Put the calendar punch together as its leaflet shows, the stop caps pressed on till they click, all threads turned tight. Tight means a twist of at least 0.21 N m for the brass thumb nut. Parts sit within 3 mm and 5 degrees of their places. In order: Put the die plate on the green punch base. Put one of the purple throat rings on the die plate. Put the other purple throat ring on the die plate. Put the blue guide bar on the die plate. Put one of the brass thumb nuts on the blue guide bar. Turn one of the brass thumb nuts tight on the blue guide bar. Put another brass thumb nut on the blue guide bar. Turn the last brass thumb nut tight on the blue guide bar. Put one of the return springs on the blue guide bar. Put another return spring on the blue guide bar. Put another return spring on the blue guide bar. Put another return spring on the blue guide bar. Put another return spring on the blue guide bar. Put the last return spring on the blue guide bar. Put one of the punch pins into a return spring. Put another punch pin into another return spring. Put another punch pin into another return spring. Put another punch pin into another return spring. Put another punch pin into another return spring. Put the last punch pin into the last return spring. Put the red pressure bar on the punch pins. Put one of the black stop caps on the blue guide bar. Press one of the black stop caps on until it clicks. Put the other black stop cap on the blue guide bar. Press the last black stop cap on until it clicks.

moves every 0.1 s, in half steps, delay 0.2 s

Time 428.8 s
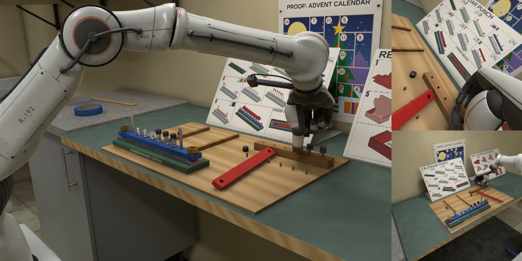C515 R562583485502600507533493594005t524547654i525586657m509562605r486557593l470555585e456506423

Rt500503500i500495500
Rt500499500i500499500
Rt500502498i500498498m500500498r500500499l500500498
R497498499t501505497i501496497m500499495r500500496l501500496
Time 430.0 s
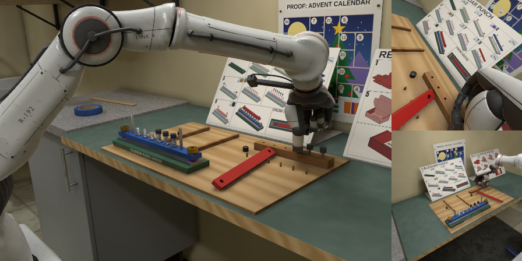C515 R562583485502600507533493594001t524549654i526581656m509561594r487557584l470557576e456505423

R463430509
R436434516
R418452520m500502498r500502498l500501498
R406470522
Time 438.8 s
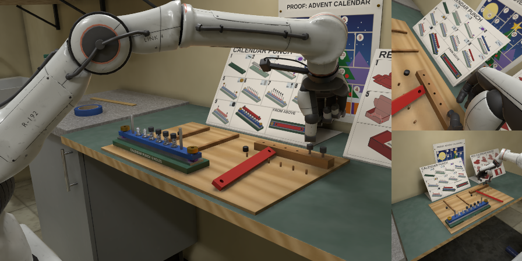C515 R569576478501600507533493594013t524542655i524592657m509562605r486557594l469556584e460510421

hold
R498498501
R498504501
R498518501
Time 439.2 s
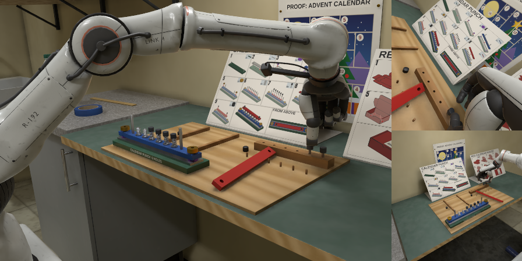C515 R569576478502600507533493594013t524542655i524592657m509562605r486557594l469556584e460509421

R496528501
R498530501
R497522499
hold
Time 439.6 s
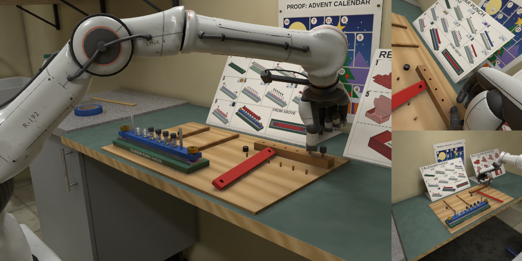C515 R569582478502600507533493594013t524542655i524592657m509562605r486557594l469556584e461510421

hold
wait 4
R496498501
hold
hold
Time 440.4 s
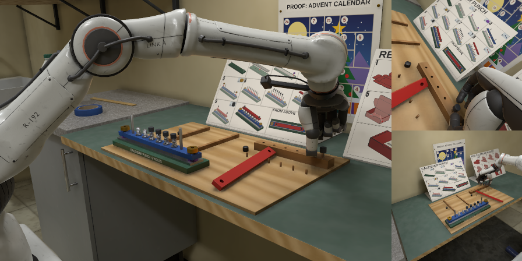C515 R569583478502600507533493594013t524542655i524592657m509562605r486557594l469556584e460510421

R497496499
hold
Rt500503500i500497500
Rt501506500i501495500
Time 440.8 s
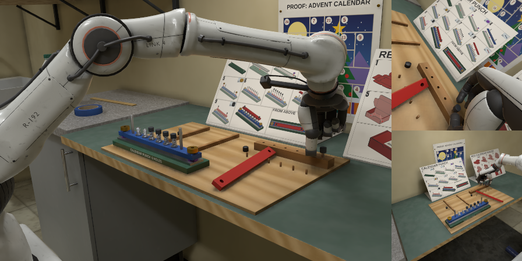C515 R568583478502600507533493594013t524542655i524592657m509562605r486557594l469556584e460509421

Ri501495500
Rt500503500i501494500
Ri500495500
Rt499501500i500494500
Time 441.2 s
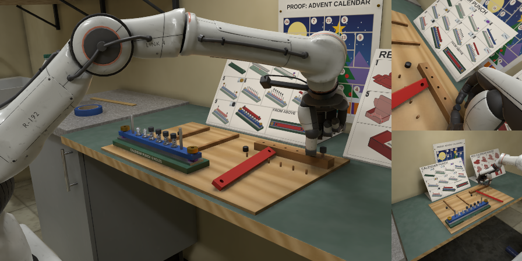C515 R568583478502600507533493594005t525548655i525587657m509562605r486557594l469556584e460509421

Rt500502500i501494500
Rt500499499i500499499
Rt500502498i500498498r500500499
Rt501505497i501496497m500500496r500500496l501500497
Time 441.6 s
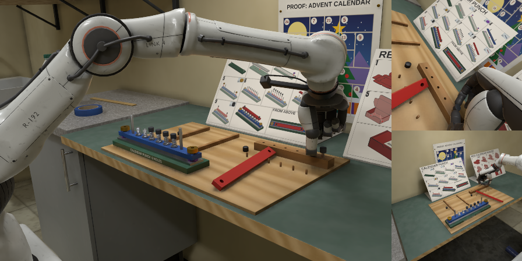C515 R568583478502600507533493594003t524548655i526582658m509562605r486557594l469556584e460509421

Rt501507497i501494497l501501496
Rm500500495r500500496
Rt501506498i501494497m500500495r500500496l501501496
Rr500501496
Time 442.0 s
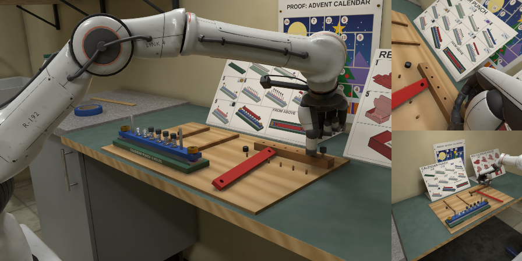C515 R568583478502600507533493594001t524549654i526581656m509562601r486557589l470557581e460509421

Rm500500496r500501496l501501497
R497494499m500500496r500501496l500501497
R496472499
R492448503i501494498m500500496r500501496l500501497
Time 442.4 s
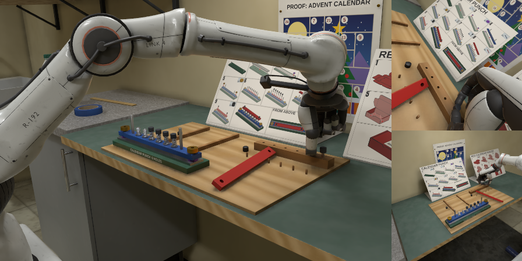C515 R568583478502600507533493594001t525549654i526581656m509562596r486557585l470558577e460509421

R468434511m500501496l500501497
R439436519
R416448527m500502498r499502498
R407468530
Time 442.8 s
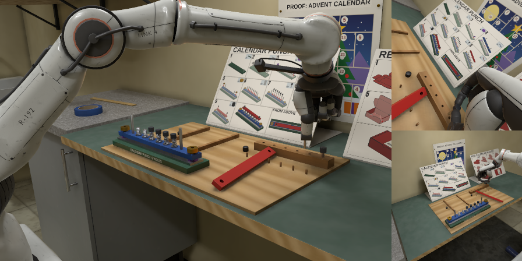C515 R564573479502600507533493594001t525549654i526581657m509563591r486558581l469559573e457506421

R404484533
R402488534
R401490532
R403488531
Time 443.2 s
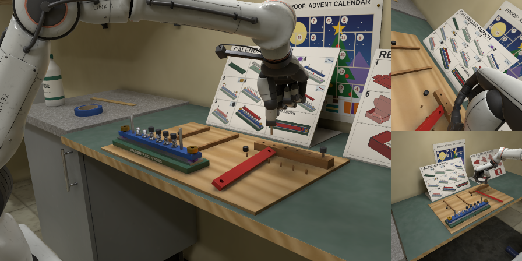C515 R544566486503600507534492594002t525549654i526581657m509564589r486560580l469559573e440493420

R403488531
R403488531
R401488532
R401488532
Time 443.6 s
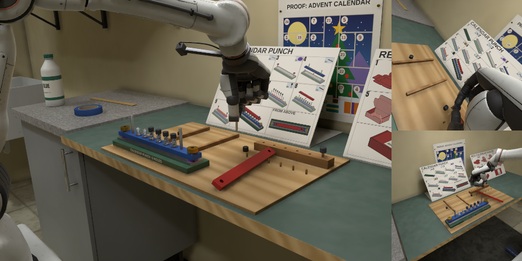C515 R522564493503600507534493594002t525549654i526581657m509564589r486560580l469559573e422486418

R401490532
R403490531
R403488531
R403488531
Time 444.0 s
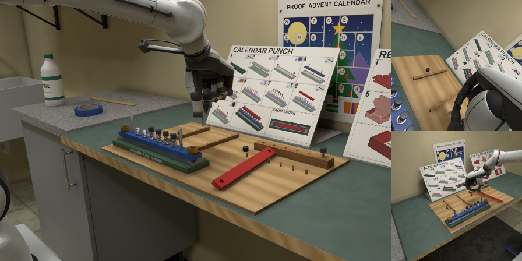C515 R501563501503600507534493594002t525549654i526581657m509564589r486560580l469559573e406482414

R403490531
R403492531
R403496531
R409502529
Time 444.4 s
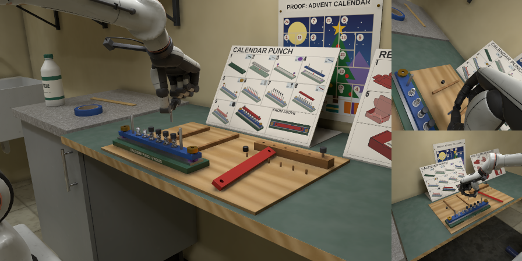C515 R476560509503600506534493594002t525549654i526581657m509564589r486560580l469559573e392482404

R436518522
R464530512
R486524503
R497506499
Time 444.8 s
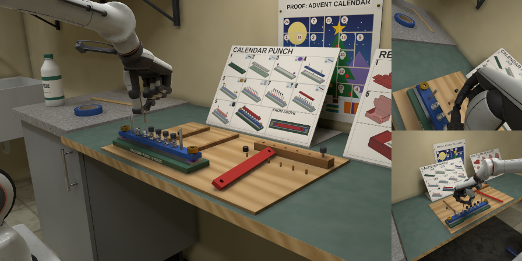C515 R462563513503600506533493594002t525549654i526581657m509564589r486560580l469559573e389483399

hold
hold
hold
hold
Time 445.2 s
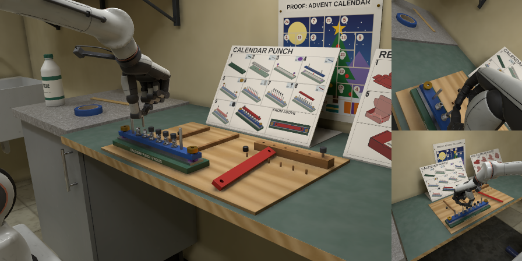C515 R461565514502600507533493594002t525549654i526581657m509564589r486560580l469559573e389483399

hold
R502500499
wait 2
R501498497
hold
R499504498
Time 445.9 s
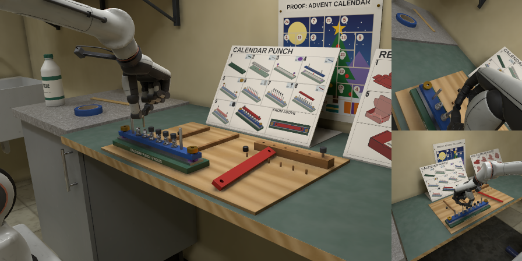C515 R461565514502600507533493594002t525549654i526581657m509564589r486560580l469559573e389483399

R499516498
R502524499
R502526499
R499526498
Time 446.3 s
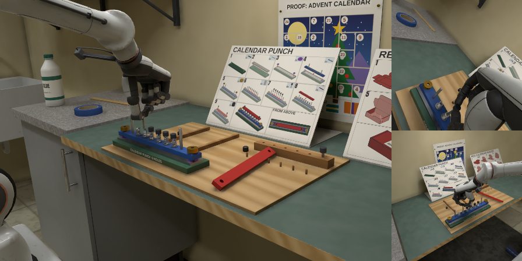C515 R461567514502600507533493594002t525549654i526581657m509564589r486560580l469559573e389483399

R499524498
R499516498
R499508498
hold
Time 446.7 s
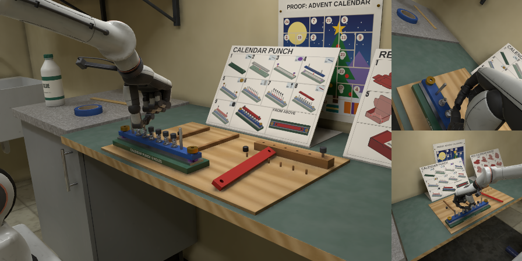C515 R462573514502600507533493594002t525549654i526581657m509564589r486560580l469559573e390482401

hold
hold
R499504498
R499510498
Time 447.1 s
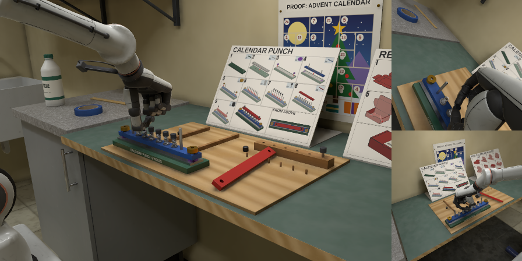C515 R462574514502600507533493594002t525549654i526581657m509564589r486560580l469559573e391482401

hold
R502502499t502506499i501494497r500502499
hold
hold
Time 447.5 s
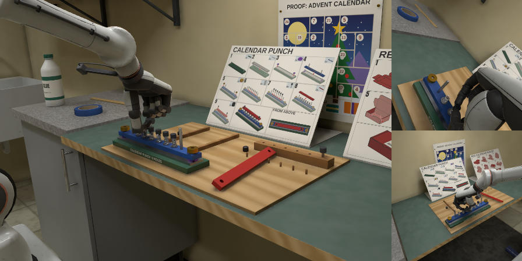C515 R462575514502600507533493594002t525549654i526581657m509564589r486560580l469559572e391482401

R499498498t501504498i500495498
Rt500501499i500498499r500499500
Rt499499500i500501500
Rt500499500
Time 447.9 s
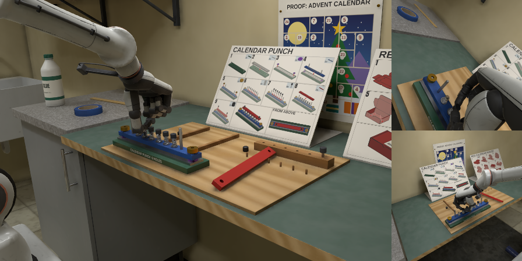C515 R462575514502600507533493594002t525549655i526581657m509564589r486561579l469559572e391482401

Rt500498500i500502500
Rt500498500i500502500
Rt500494500i499507499m500499502r500500502l500499502
Rt500496500m500499508r500499502
